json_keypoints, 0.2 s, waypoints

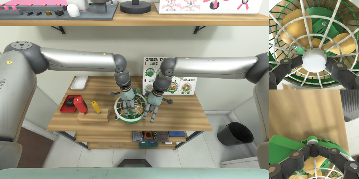R 460 -97 120, -5 15 -99, -97 25 9, 8, tips 0 -14 144, 23 86 142, 0 12 146, -23 78 145. L 491 26 121, -4 -15 -99, 100 0 -4, 33, tips 0 27 144, 23 -78 145, 0 -24 146, -23 -78 145. Base. Head 0 50. Camera 131 0 695, 64 0 -77, 0 -100 0
{"right": {"points": [466.3, -114.7, 238.1, 473.9, -100.3, 118.3, 446.7, -93.4, 120.8], "thumb": [0.0, -13.9, 144.3], "index": [23.0, 85.9, 142.0], "middle": [0.0, 12.0, 146.0], "ring": [-23.0, 78.1, 144.7]}, "left": {"points": [496.2, 43.5, 240.0, 517.9, 25.9, 120.3, 464.8, 25.7, 122.5], "thumb": [0.0, 26.5, 144.5], "index": [23.0, -77.7, 145.0], "middle": [0.0, -24.3, 146.1], "ring": [-23.0, -77.6, 145.1]}, "base": [0.0, 0.0, 0.000], "head": [0.001, 0.874]}

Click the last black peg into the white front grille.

{"right": {"points": [466.3, -114.6, 233.5, 469.7, -99.3, 114.1, 450.4, -94.5, 115.9], "thumb": [0.0, 5.6, 134.6], "index": [23.0, 88.5, 140.2], "middle": [0.0, -17.0, 130.0], "ring": [-23.0, 78.1, 144.4]}, "left": {"points": [496.0, 43.2, 228.4, 510.1, 25.8, 109.0, 472.1, 25.6, 110.6], "thumb": [0.0, 4.9, 136.6], "index": [23.0, -77.3, 145.2], "middle": [0.0, 7.7, 133.1], "ring": [-23.0, -77.2, 145.3]}, "base": [0.0, 0.2, 0.000]}
